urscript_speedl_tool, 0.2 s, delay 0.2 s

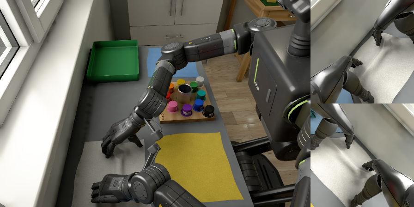R -109 672 393, -4 100 -1, -94 -4 -33, 96, tips 13 -14 122, 21 105 124, 4 106 126, -13 107 121, -28 104 102. L -112 673 241, -4 100 1, 96 4 -26, 96, tips 15 15 122, 21 -102 126, 4 -106 125, -13 -107 122, -28 -104 102. Base. Camera 687, 0 74 67, 100 0 0

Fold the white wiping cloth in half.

speedl(in_tool([0.000, 0.000, 0.000, 0.00, 0.00, 0.00]), a=5) # right
rq_move(0) # right
set_thumb([0.000, 0.000, 0.000]) # right
set_index([0.000, 0.000, 0.000]) # right
set_middle([0.000, 0.000, 0.000]) # right
set_ring([0.000, 0.000, 0.000]) # right
set_little([0.000, 0.000, 0.000]) # right
speedl(in_tool([0.000, 0.000, 0.000, 0.00, 0.00, 0.00]), a=5) # left
rq_move(26) # left
set_thumb([0.003, -0.005, -0.001]) # left
set_index([0.000, 0.000, 0.000]) # left
set_middle([0.000, 0.000, 0.000]) # left
set_ring([0.000, 0.000, 0.000]) # left
set_little([0.000, 0.000, 0.000]) # left
set_base([0.000, 0.000, 0.00])
